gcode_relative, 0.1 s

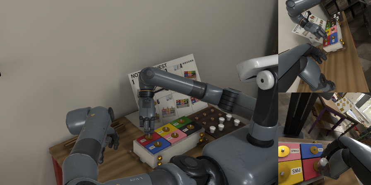R 553 4 132, 0 1 -100, -81 59 0, 20, tips 17 27 124, 25 64 125, 6 64 125, -14 42 56. L 438 261 209, 1 0 -100, -52 85 0, 66, tips 17 -6 124, 27 -88 125, 6 -88 125, -13 -40 67. Base. Camera -333 623 936, 73 -47 -50, -54 -84 0

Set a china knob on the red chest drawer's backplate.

T1 G91 G1 X-0.4 Y0.5 Z-1.2 A0.1 B0.2 C0.0 S5.6
T2 G91 G1 X0.0 Y0.0 Z0.0 A0.0 B0.0 C0.0 S65.8
